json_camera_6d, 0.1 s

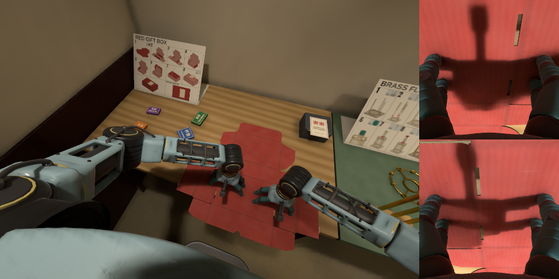R 244 244 684, 0 57 82, -94 -27 19, 112, tips 18 -67 131, 19 68 130, -19 67 131, -19 -67 131. L 69 184 726, 0 58 82, -94 -27 19, 112, tips 18 67 131, 19 -67 131, -19 -67 131, -19 67 131. Base. Head 20 54. Camera 1473, 0 -58 -81
{"right": {"position": [0.244, 0.244, 0.684], "rotation": [-0.330, 0.775, -0.538, -0.944, -0.269, 0.192], "gripper": 0.112, "thumb": [0.018, -0.067, 0.131], "index": [0.019, 0.068, 0.130], "middle": [-0.019, 0.067, 0.131], "ring": [-0.019, -0.067, 0.131]}, "left": {"position": [0.069, 0.184, 0.726], "rotation": [-0.330, 0.772, -0.544, -0.944, -0.268, 0.193], "gripper": 0.112, "thumb": [0.018, 0.067, 0.131], "index": [0.019, -0.067, 0.131], "middle": [-0.019, -0.067, 0.131], "ring": [-0.019, 0.067, 0.131]}, "base": [0.000, 0.000, 0.000], "head": [0.349, 0.949]}

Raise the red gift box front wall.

{"right": {"position": [0.242, 0.252, 0.684], "rotation": [-0.338, 0.767, -0.545, -0.941, -0.277, 0.194], "gripper": 0.104, "thumb": [0.019, -0.065, 0.132], "index": [0.019, 0.066, 0.131], "middle": [-0.019, 0.066, 0.131], "ring": [-0.019, -0.065, 0.132]}, "left": {"position": [0.067, 0.190, 0.728], "rotation": [-0.331, 0.766, -0.551, -0.944, -0.270, 0.191], "gripper": 0.103, "thumb": [0.019, 0.064, 0.132], "index": [0.019, -0.064, 0.132], "middle": [-0.019, -0.065, 0.132], "ring": [-0.019, 0.064, 0.132]}, "base": [0.000, 0.000, 0.000], "head": [0.349, 0.949]}
